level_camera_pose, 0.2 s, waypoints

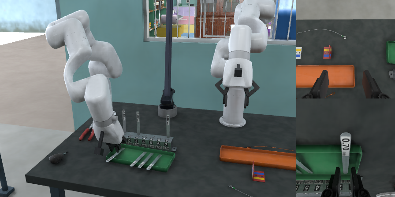R -144 576 1037, 14 92 37, -94 0 35, 18. L 305 390 1006, -14 86 -49, -96 0 28, 60. Camera 636, -1 35 94, 100 2 0
R464644509514592537406500535018 L576597502486586451404500528060

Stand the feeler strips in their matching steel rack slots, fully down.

R464648510514592537406500535018
